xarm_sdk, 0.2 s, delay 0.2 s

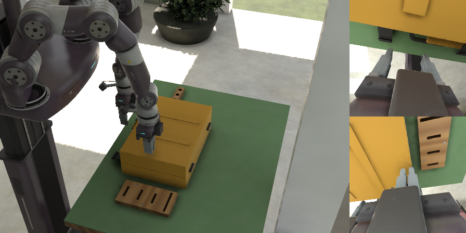R 395 -74 147, 0 0 -100, -4 -100 0, 8. L 232 144 79, 1 0 -100, -4 -100 0, 69. Base. Camera 773 -1083 1177, -21 74 -64, 96 28 0
right.set_servo_cartesian([394.8, -74.0, 147.3, 179.8, 0.0, -2.2])
right.set_gripper_position(69)
left.set_servo_cartesian([232.0, 144.0, 78.6, 179.9, -0.4, -2.5])
left.set_gripper_position(623)
base.move(0.0, 0.0, 0.0)

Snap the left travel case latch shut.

right.set_servo_cartesian([374.6, -17.5, 131.6, 180.2, 0.1, -2.7])
right.set_gripper_position(80)
left.set_servo_cartesian([216.5, 230.0, 32.4, 179.9, -0.2, -2.8])
base.move(0.1, -0.1, 0.0)
